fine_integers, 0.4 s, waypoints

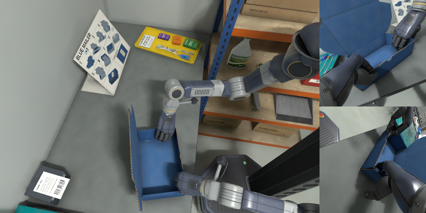R 507 -174 834, 25 -21 -94, -1 98 -22, 63, tips 15 8 125, 21 86 125, 4 86 125, -13 85 121, -27 88 109. L 438 47 858, 8 -36 -93, -98 16 -14, 0, tips 21 -44 122, 16 -55 125, 3 -52 124, -12 -48 121, -25 -50 110. Base. Camera 549 269 1760, -2 -52 -85, -100 3 1
50698,-17380,83369,-619,28708,-3161,6303,1541,825,12454,2096,8638,12521,418,8617,12520,-1268,8482,12074,-2705,8817,10908,43781,4724,85791,18733,-22504,4910,0,2109,-4418,12246,1647,-5484,12488,338,-5176,12430,-1169,-4823,12077,-2520,-5039,10956,0,0,0

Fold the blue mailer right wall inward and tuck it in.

50971,-18425,82996,-393,28729,-3492,4387,1567,871,12455,2089,7205,12438,419,7270,12323,-1168,8100,12182,-2706,8814,10909,43471,4853,84176,18822,-22236,4506,0,1959,-7224,10721,1997,-3558,11610,449,-4312,12031,-1124,-4525,11946,-2719,-5108,10962,0,-4,3
